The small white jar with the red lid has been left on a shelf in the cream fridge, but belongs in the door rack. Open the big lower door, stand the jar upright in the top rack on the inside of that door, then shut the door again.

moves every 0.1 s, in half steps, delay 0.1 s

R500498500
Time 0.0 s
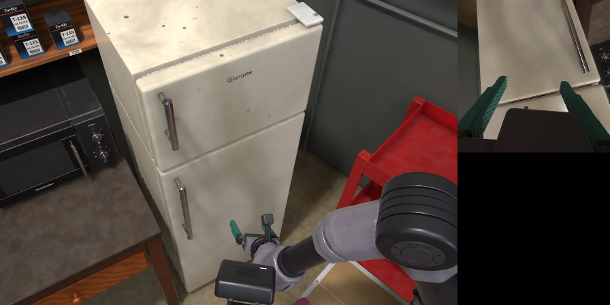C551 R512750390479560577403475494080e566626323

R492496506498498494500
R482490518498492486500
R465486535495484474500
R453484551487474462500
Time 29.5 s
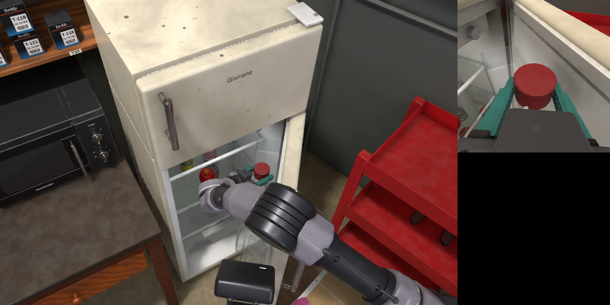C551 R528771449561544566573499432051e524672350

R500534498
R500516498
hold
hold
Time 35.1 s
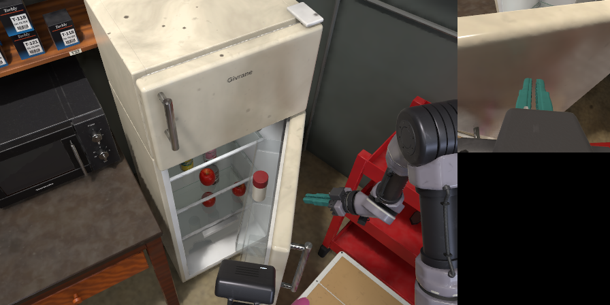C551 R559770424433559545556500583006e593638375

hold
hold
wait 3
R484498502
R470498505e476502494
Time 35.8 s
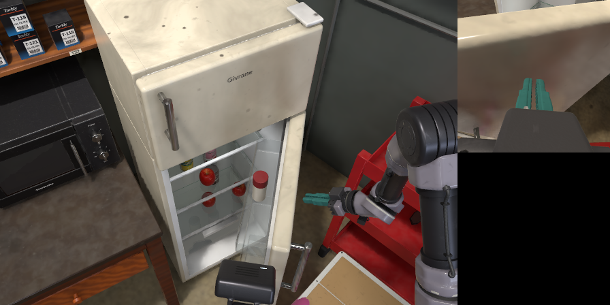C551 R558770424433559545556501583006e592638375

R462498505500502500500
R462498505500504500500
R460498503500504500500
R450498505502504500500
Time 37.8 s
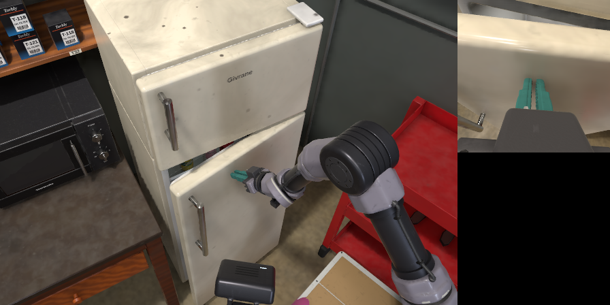C551 R501770447446558561575501566006e559647368

R473498527e478516500
R478496524500504500500
R484496518
R488498514502502500500
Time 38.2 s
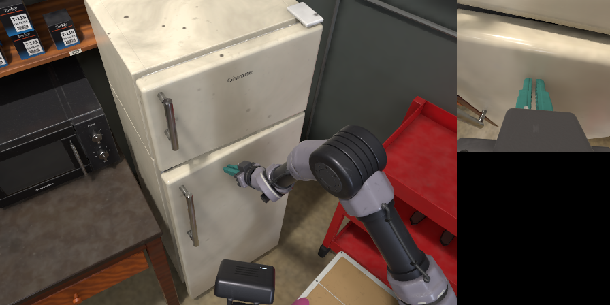C551 R496770453448558562577500564006e554650368

R492498508
hold
hold
hold
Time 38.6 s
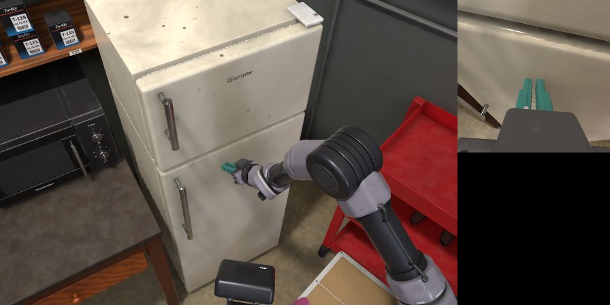C551 R495770455448558563577500564006e553652368

hold
R512490482500500500513
R529482465500500500539
R547472443
R557464431500500500540
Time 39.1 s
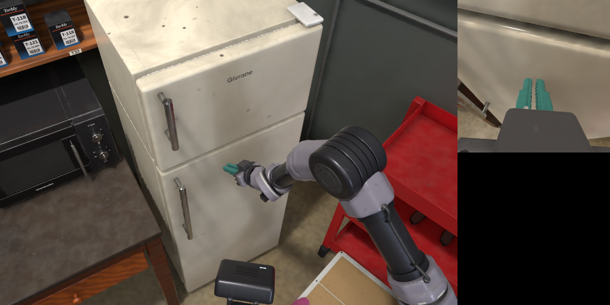C551 R497768452448558563577500564008e555649367

R564460423500502500531
R562462425500500500533
R549470439500500500500e533460459
R535480459e521474470
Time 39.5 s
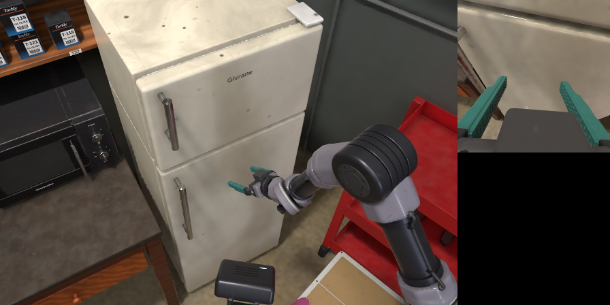C551 R509761437448557563577500563080e563638358

R516490478
R506496492
hold
hold
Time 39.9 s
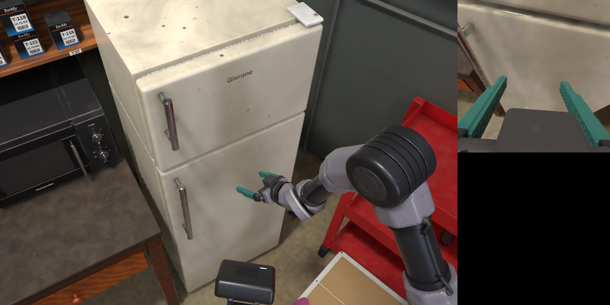C551 R514759432448557563577500563080e566634354

hold
hold
hold
hold
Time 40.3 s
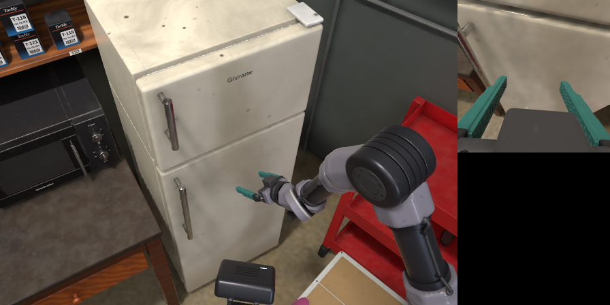C551 R514759432448558563577500563080e566635354

hold
hold
hold
hold
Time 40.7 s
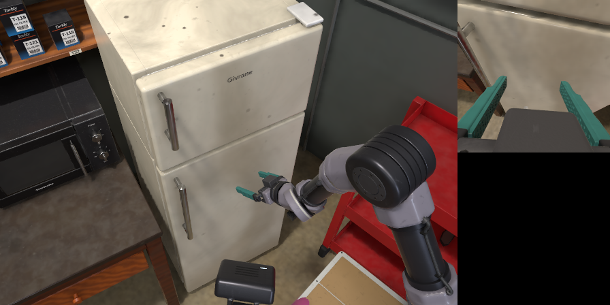C551 R514759432448558563577500563080e566635354

done
